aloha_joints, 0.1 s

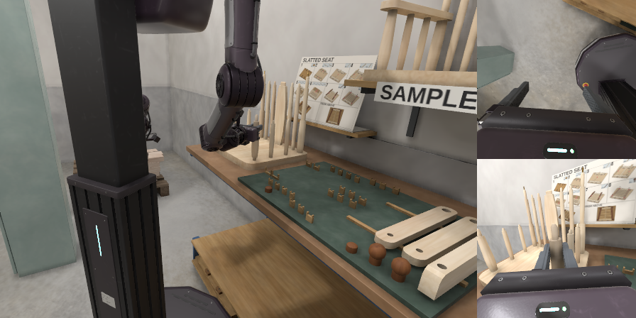R joints -6 5 -47 64 60 22 28, 484 -114 941, 99 -12 5, -12 -99 0, 23. L joints 44 43 -124 93 -34 -44 119, 188 270 758, -1 23 -97, -29 -93 -21, 110. Torso joints 925. Base. Camera -504 -499 1162, 86 40 -32, 43 -90 3
[0.769, 0.745, -2.158, 1.621, -0.589, -0.771, 2.075, 1.00, -0.101, 0.088, -0.814, 1.123, 1.050, 0.392, 0.491, 0.21, 0.925, 0.000, 0.000, 0.000]

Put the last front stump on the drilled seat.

[0.769, 0.745, -2.158, 1.620, -0.589, -0.771, 2.074, 1.00, -0.096, 0.072, -0.806, 1.088, 1.050, 0.410, 0.505, 0.00, 0.925, 0.000, 0.000, 0.000]
